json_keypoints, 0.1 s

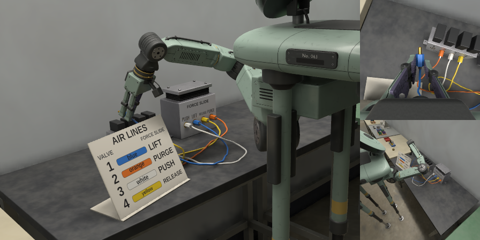R 666 200 200, 46 15 -88, 31 -95 -1, 18. Base. Camera -536 954 593, 75 -60 -29, -64 -77 -7
{"arm": {"points": [611.6, 181.9, 304.8, 660.4, 218.6, 199.7, 672.2, 182.2, 199.4]}, "base": [0.0, 0.0, 0.000]}

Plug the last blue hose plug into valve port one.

{"arm": {"points": [646.3, 178.6, 256.0, 680.0, 197.0, 141.9, 684.5, 177.3, 141.8]}, "base": [0.2, 0.0, 0.000]}
